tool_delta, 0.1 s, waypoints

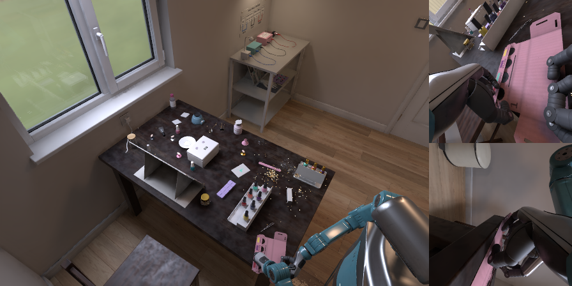R 315 1305 454, -75 63 21, -27 0 -96, 23, tips 16 21 106, 16 73 108, 6 43 74. L 229 1305 458, 2 100 -4, 50 -5 -87, 21, tips 17 -21 106, 17 -71 107, 6 -44 74. Base. Camera 2058, 0 71 71, 100 0 0

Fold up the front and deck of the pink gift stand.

R510498506500502500502t509498502i500499500m500500500 L500500507500500500501t500500500i500499500m500500501 B499500500
